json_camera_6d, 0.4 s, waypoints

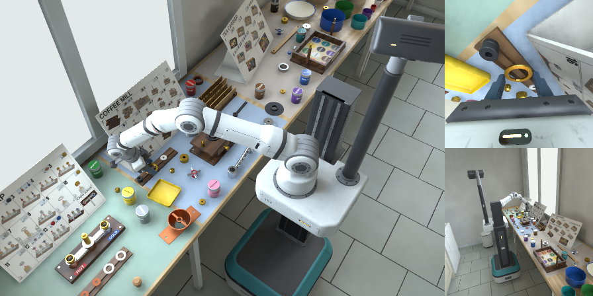R -301 80 1696, 44 39 81, -40 -72 57, 55. Base. Camera 1410, 0 -62 -78
{"arm": {"position": [-0.301, 0.080, 1.696], "rotation": [-0.803, 0.573, 0.160, -0.399, -0.718, 0.570], "gripper": 0.055}, "base": [0.000, 0.000, 0.000]}

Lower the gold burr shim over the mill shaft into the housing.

{"arm": {"position": [-0.299, 0.056, 1.668], "rotation": [-0.803, 0.574, 0.160, -0.399, -0.718, 0.571], "gripper": 0.052}, "base": [0.000, 0.000, 0.000]}
